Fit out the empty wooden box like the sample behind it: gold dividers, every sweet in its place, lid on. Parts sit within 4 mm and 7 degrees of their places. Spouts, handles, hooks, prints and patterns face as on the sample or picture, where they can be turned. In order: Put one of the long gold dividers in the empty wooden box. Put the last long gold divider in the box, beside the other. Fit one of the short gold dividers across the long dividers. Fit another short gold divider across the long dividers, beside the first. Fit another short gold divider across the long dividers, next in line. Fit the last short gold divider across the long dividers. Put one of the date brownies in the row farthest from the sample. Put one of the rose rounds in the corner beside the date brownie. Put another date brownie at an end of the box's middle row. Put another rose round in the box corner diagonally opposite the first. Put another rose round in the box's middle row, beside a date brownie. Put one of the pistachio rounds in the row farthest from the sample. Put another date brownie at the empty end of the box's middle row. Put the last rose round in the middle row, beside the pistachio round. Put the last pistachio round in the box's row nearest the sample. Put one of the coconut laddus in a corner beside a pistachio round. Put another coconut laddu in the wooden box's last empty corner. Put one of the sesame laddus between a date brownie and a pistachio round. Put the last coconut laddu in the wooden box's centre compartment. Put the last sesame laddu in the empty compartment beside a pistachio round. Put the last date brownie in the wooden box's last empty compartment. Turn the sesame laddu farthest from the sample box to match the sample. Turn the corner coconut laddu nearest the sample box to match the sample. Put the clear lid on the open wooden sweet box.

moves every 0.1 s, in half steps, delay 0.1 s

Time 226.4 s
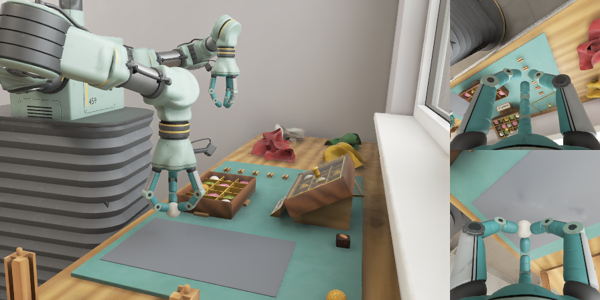C513 R478577454500600500515500401023t500479632i516509632m484509633e439498403 L501540597501600500531500595015t500515647i514492647m487492647e470502656

R545498624
R545498624502498499500
R544498622502496499500
R546496622
R546498622m504497497
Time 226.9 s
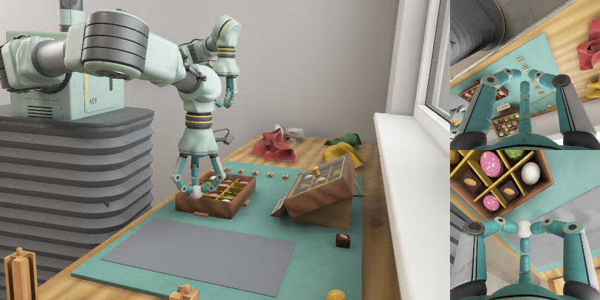C513 R488577482499600500517500402023t500479632i516509632m484509633e461499423 L501540597500600500531500595015t500515647i514492647m487492647e470502656

R543498619499498498500
R539498611
R533496592502496499500
R526498574502498499500
R516508547
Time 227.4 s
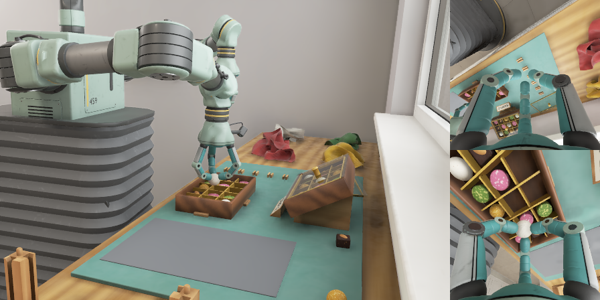C513 R497577506499600500519500402023t500479632i516509632m484509633e474500444 L501540597500600499531500595015t500515647i514492647m487492647e470502656

R508520527
R503530512
R501532502
R498528501
R498524499
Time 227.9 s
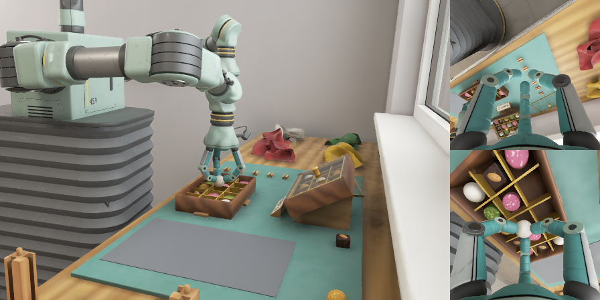C513 R499583511499600500519500402023t500479632i516509632m484509633e475504448 L500540597501600500531500595015t500515647i514492647m487492647e470502656

R498516499
R498510499
hold
R498500499
hold
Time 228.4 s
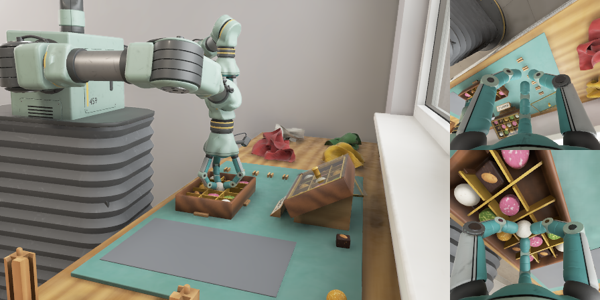C513 R499586512500600500519500402023t500479632i516509632m484509633e476506448 L500540597500600500531500595015t500515647i514492647m487492647e470502656

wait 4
R497498497
hold
hold
hold
Rt500502500m504496497
hold
